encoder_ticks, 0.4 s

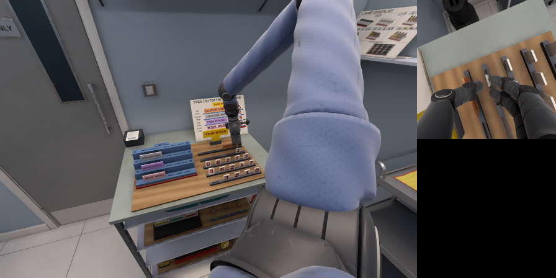R joints -19 130 -25 108 -47 14 -7, 473 -821 950, -13 -22 -97, -53 84 -13, 13, tips 0 -18 176, 15 17 178, -15 17 178. Torso joints 681. Base. Head -51 33. Camera 109 -78 1516, 52 -65 -55, -78 -62 0
1830,3529,1759,3280,1517,2207,1963,13,0,-18,176,15,17,178,-15,17,178,681,0,0,2048,1463,2427

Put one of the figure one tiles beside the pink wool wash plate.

1920,3518,1639,3259,1660,2310,1666,14,0,-19,176,15,17,177,-15,17,178,681,0,0,2048,1463,2427
